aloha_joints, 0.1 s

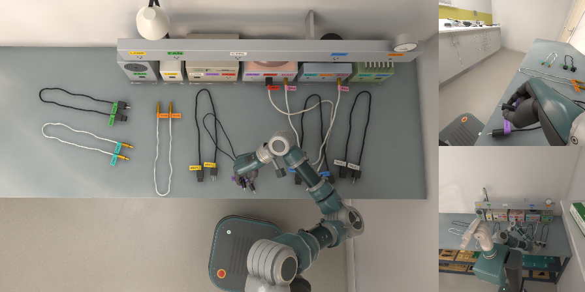R joints -51 18 64 116 103 -91 -40, 142 -366 926, -5 54 -84, 97 23 9, 5, tips 19 31 124, 17 57 126, 7 45 62, -10 43 56, -22 42 51. Torso joints 759. Base. Camera 224 -318 2125, 2 -13 -99, -98 -18 0
[-0.884, 0.312, 1.114, 2.020, 1.802, -1.585, -0.702, 0.05, 0.019, 0.031, 0.124, 0.017, 0.057, 0.126, 0.007, 0.045, 0.062, -0.010, 0.043, 0.056, -0.022, 0.042, 0.051, 0.759, 0.000, 0.000, 0.000]

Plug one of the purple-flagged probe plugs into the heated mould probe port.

[-0.887, 0.260, 1.182, 2.035, 1.795, -1.531, -0.616, 0.00, 0.020, 0.046, 0.120, 0.019, 0.043, 0.120, 0.007, 0.045, 0.062, -0.010, 0.043, 0.055, -0.021, 0.041, 0.051, 0.759, 0.000, 0.000, 0.000]
